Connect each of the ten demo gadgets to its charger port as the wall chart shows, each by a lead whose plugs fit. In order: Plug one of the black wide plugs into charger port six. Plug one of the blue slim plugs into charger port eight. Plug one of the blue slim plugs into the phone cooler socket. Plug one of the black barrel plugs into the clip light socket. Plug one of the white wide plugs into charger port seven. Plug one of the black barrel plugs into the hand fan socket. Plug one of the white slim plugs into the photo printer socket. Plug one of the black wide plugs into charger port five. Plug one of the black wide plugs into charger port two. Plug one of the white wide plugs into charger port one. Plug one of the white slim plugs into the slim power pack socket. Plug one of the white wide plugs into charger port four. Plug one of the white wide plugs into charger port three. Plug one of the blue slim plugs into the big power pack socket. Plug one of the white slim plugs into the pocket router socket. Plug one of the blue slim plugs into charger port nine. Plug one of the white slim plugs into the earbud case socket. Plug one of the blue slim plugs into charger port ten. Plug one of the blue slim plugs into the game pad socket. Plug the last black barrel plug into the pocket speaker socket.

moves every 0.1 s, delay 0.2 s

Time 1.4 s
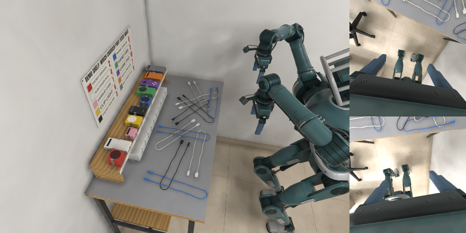C545 R614678496501600501509499600110e667642546 L592684417500600500510500600110e625642350

hold
R500498500 L500498500
R500492500e500492500 L500492500e500492500
R500485500e500484500 L500485500e500484500
R500479500e500479500 L500478500e500479500
R500474500e500478499 L500474500e500478501
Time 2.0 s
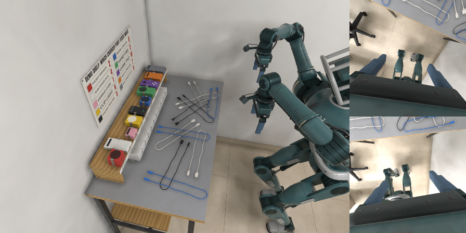C545 R614675496501600500509499600110e667639546 L592680417500600500510500600110e625638350

R500474500e500477499 L500474500e501478501
R500478500e500479500 L500478500e500478500
R500479500e500479500 L500479500e500479500
R500479500e500479500 L500479500e500479500
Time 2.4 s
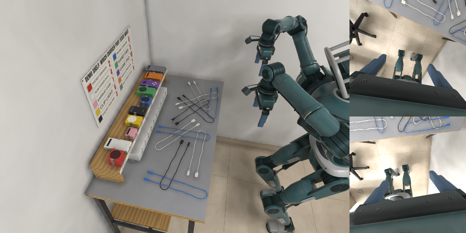C545 R614665496501600501509499600110e667629546 L592670417500600500510500600110e625629351

R500480500e500479500 L500480500e500479500
R500480500e500479501 L500481500e500479500
R500479500e500479500 L500480500e500479500
R500479500e500479500 L500479500e500479500
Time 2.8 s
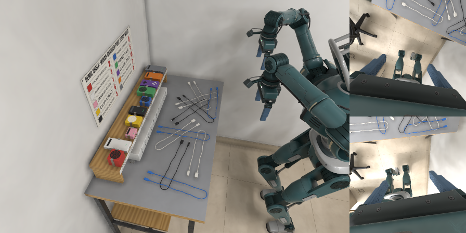C545 R614656496501600501509499600110e667620546 L592661417500600500510500600110e625620351

R500483500e500480501 L500482500e499480499
R500490500e500485502 L500490500e499485499
L500497500
hold
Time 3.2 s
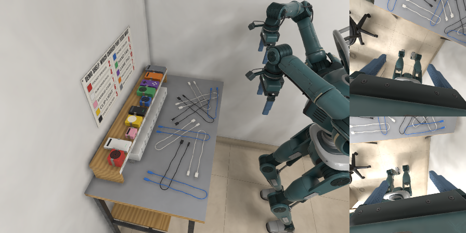C545 R614649496500600501509499600110e667612546 L593654417500600500510500600110e625612350

hold
hold
hold
B502499501
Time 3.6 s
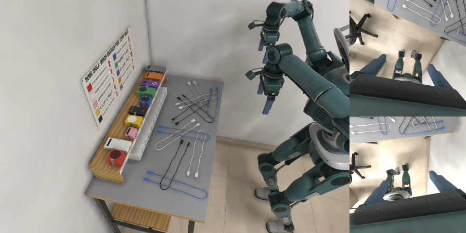C545 R614649496501600501509499600110e667612546 L593654417500600500510500600110e625612350

B508497502
B518493505
B529489509
B539486512
B548483514
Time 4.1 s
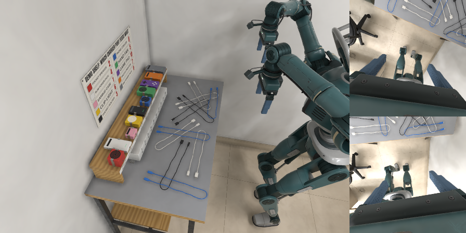C545 R609648498500600501508499600110e659612549 L589654418500600500509500600110e620612353

B554480516
B559479518
B562478518
B564477519
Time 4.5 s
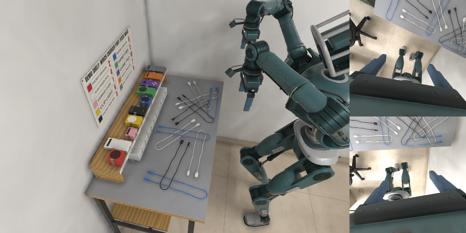C545 R586649503500600501504499600110e632612557 L569654423500600500504500600110e602612359

B564477519
B563477519
B559479517
B553481516
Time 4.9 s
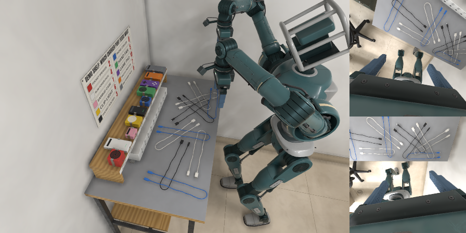C545 R556649509501600501498499600110e599612565 L543654428500600500499500600110e580612366

B546484514
B537486512
B528489508
B518493505
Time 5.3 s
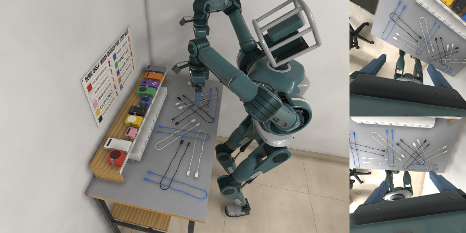C545 R531649512501600501494499600110e574612570 L522654431500600500494500600110e564612370

B508497502
hold
hold
hold
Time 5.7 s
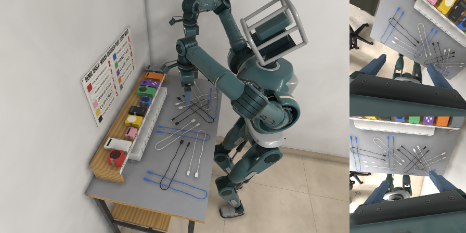C545 R524649513501600501493499600110e568612571 L516654432501600500493500600110e559612371

hold
hold
hold
hold
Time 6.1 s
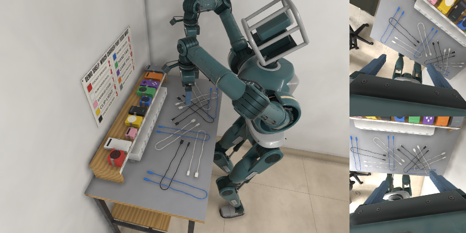C545 R524649513500600501493499600110e568612571 L516654432500600500493500600110e560612371

R497517497500497503500
R494536493499493505500
R492550491499491507500e487522512
R491556489499490509500e486524512
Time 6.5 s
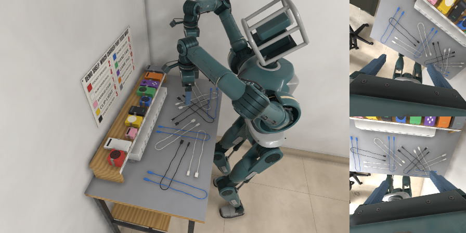C545 R523656512497600500488499599110e567615573 L517654432500600500493500600110e560612371

R490559488498489509500e488522509
R490560488497489509460e489520507
R490560489497489509460e488520505
R491560489497489509460e486520503
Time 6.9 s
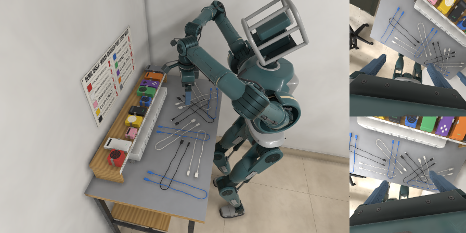C545 R519680507485599496473500596106e561624577 L516654431500600500493500600110e560612371

R490560489497489509460e484522501
R490560488496489509460e481531502
R490560489496488509460e480539502
R490560490495489508463e483543504
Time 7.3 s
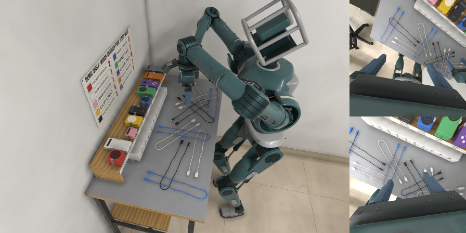C545 R515706502474596488457499590070e554634577 L517654431500600500493500600110e560612371

R490561490495489508500e485544502
R490561490495489508500e488545501
R490560491495489508500e489542496
R490558492495490507500e492543497
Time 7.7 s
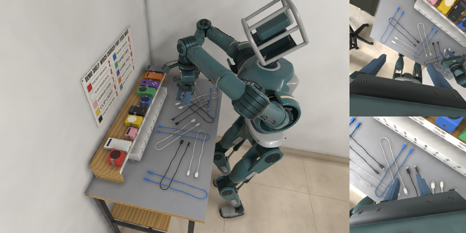C545 R511731497467591476442501582034e547652578 L516654432500600500493500600110e560612371

R493551494497493506500e497542498
R496543497498496504500
R497535499
R498530501
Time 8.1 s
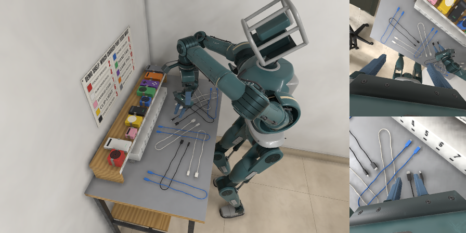C545 R509753494463587467434500575033e545669576 L516654432500600500493500600110e560612371

R499518501
hold
hold
hold
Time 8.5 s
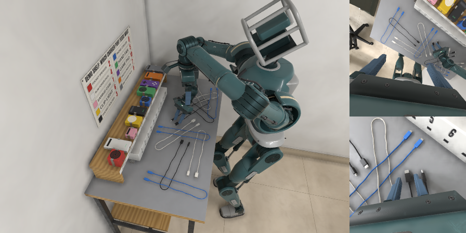C545 R509761494462586467434500575033e544674575 L516654432500600500493500600110e560612371

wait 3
R498502498
R496505497501499500500
R497508497
R499509499
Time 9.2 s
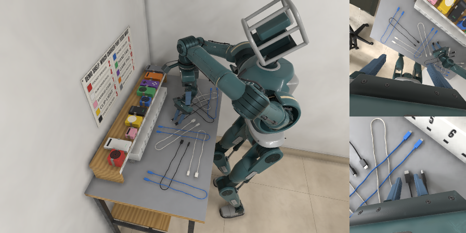C545 R508762493463587467433500575033e543674574 L516654432500600500493500600110e560612371

R500509500
R500507500
R500505500
R500505500
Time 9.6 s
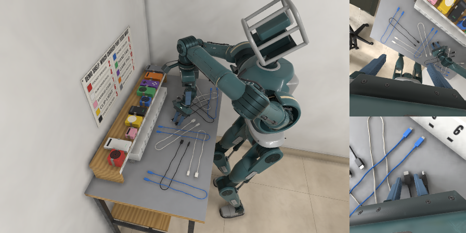C545 R507765493463587467433499574033e543676573 L517654432500600500493500600110e560612371

R500505500500500499467
hold
hold
hold
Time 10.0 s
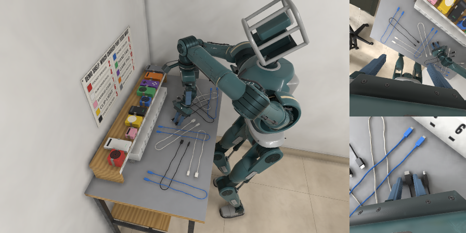C545 R508765492464587466433501574021e543676573 L517654431500600500493500600110e560612371

hold
hold
hold
hold
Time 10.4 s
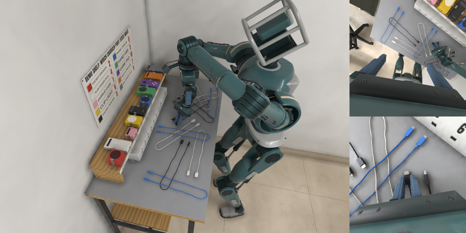C545 R508765492464587466433501574015e543676573 L517654431500600500493500600110e560612371

R497489503
R498471504
R502453503
R505446506
R506441509e518465518 Le500500499
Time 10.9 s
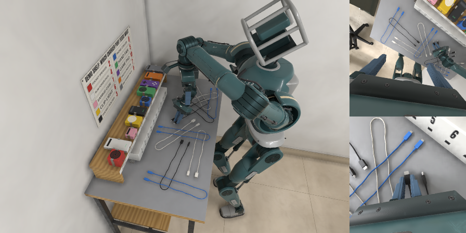C545 R507757494463587467433500574015e544670576 L516654432500600500493500600110e560612371

R507439511e523465519
R508438511e527471519
R508439511500501500500e528477517
R506443511499502500500e527482514
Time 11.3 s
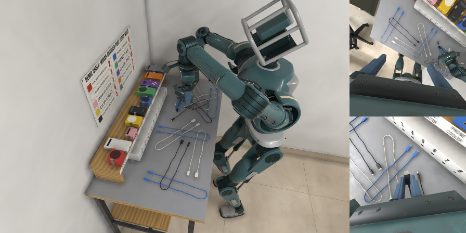C545 R510732498463587467433500574015e554656584 L516654432500600500493500600110e559612371

R501453510499506500500
R491483504500515500500
R481511498500525500500
R478516495500531501500
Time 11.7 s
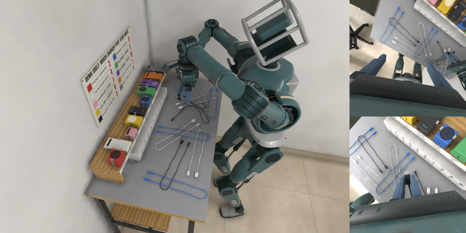C545 R512711502460586469438500579015e560650587 L517654432500600500493500600110e560612371

R481507496500534501500
R484505496500534501500e465494468
R484513496499533501500e466499465
R485532496500528501500
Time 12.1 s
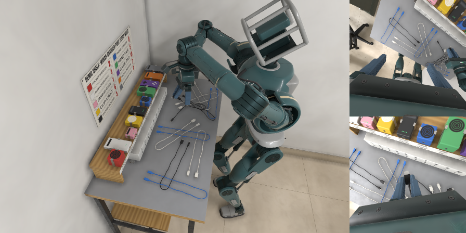C545 R503716501451586490479499598015e545649575 L516654432500600500493500600110e560612371

R486548497500522501500
R489558498500514501500
R491561499500508500500
R492559500500505500500
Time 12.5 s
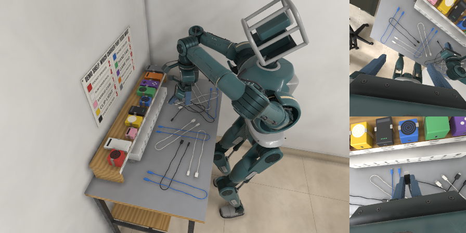C545 R497731499449586510517499599015e533658562 L516654432500600500493500600110e560612371

R491553500499504500500
R485542503
R479530505
R477519507500500500500
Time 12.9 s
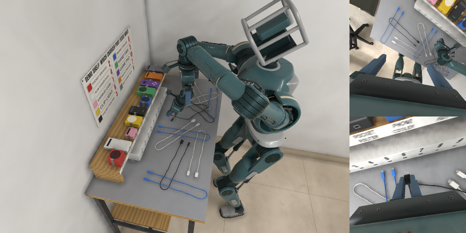C545 R493755499450586513524499597015e530671556 L516654432500600500493500600110e560612371

R479511506e497502493
R486505504
hold
hold
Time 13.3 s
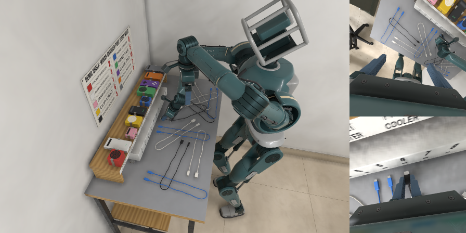C545 R484762501450586514525499597015e529673553 L516654432500600500493500600110e560612371

hold
hold
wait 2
R498498501500500501500
R496496502
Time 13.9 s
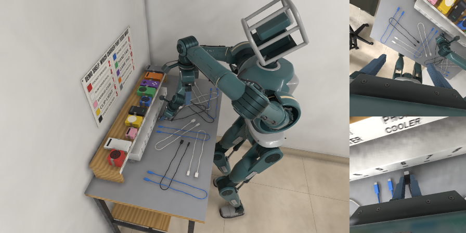C545 R483762501450586513524499597015e529673553 L516654432500600500493500600110e560612371

R495496502500500501500
R495498501
R495500501
R495500501
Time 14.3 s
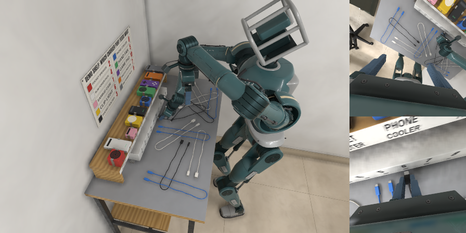C545 R481761502449585513524499597015e529672554 L516654432500600500493500600110e560612371

R495500501
R494500501
R493499502
R491499503
